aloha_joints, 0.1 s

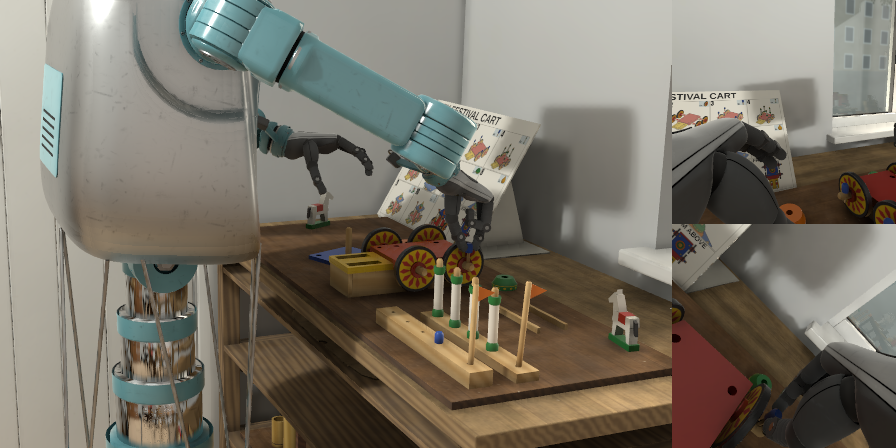R joints 66 22 -86 94 23 -77 79, 526 -62 861, 3 -3 -100, 100 0 3, 1, tips 15 35 124, 16 58 125, 7 45 63. L joints -13 34 10 115 84 -39 -6, 430 258 923, 26 -71 -65, -94 -4 -34, 89, tips 15 5 124, 21 -98 125, 4 -99 125. Torso joints 337. Base. Camera -366 -1599 1307, 38 90 -23, 92 -38 2
[-0.223, 0.588, 0.183, 1.999, 1.463, -0.680, -0.098, 0.93, 0.015, 0.005, 0.124, 0.021, -0.098, 0.125, 0.004, -0.099, 0.125, 1.151, 0.383, -1.506, 1.647, 0.400, -1.338, 1.380, 0.01, 0.015, 0.035, 0.124, 0.016, 0.058, 0.125, 0.007, 0.045, 0.063, 0.337, 0.000, 0.000, 0.000]

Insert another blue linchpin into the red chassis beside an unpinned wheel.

[-0.223, 0.588, 0.183, 1.999, 1.463, -0.680, -0.098, 0.92, 0.016, 0.005, 0.124, 0.021, -0.099, 0.125, 0.004, -0.099, 0.126, 1.143, 0.379, -1.509, 1.636, 0.390, -1.328, 1.382, 0.00, 0.016, 0.047, 0.120, 0.018, 0.047, 0.121, 0.007, 0.045, 0.062, 0.337, 0.000, 0.000, 0.000]
